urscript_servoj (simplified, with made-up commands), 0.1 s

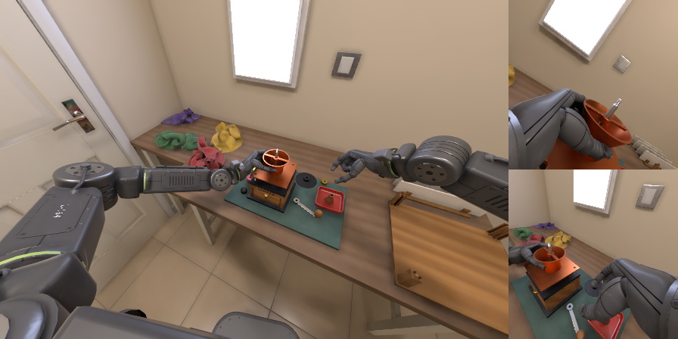R joints 88 68 -85 121 78 -47 63, 500 -155 228, -5 52 -85, 100 10 0, 21, tips 13 16 104, 12 63 105, 5 36 62, -8 34 55, -18 33 50. L joints 74 45 -102 101 116 22 40, 578 23 176, 13 -98 -15, -99 -12 -11, 60, tips 12 -1 105, 17 -80 106, 3 -68 106, -10 -69 102, -24 -89 85. Torso joints 700. Base. Camera 135 14 573, 70 13 -70, 18 -98 0
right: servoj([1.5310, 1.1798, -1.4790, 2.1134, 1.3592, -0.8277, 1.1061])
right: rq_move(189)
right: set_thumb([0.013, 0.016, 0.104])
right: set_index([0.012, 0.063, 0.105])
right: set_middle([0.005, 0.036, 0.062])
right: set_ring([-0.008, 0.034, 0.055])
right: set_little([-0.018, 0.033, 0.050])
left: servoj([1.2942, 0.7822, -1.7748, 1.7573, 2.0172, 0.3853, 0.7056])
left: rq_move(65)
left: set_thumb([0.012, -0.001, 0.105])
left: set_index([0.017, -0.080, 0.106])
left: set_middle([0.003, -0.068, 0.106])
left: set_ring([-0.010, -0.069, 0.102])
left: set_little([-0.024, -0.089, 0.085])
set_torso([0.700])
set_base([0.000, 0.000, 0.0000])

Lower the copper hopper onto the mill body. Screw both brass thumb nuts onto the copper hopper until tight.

right: rq_move(188)
right: set_thumb([0.014, 0.016, 0.104])
right: set_middle([0.005, 0.037, 0.062])
right: set_little([-0.018, 0.033, 0.049])
left: servoj([1.2728, 0.7763, -1.7669, 1.7421, 1.9858, 0.3869, 0.7244])
left: rq_move(112)
left: set_thumb([0.013, -0.017, 0.105])
left: set_index([0.018, -0.078, 0.107])
left: set_middle([0.004, -0.055, 0.103])
set_base([0.000, 0.000, 0.0003])
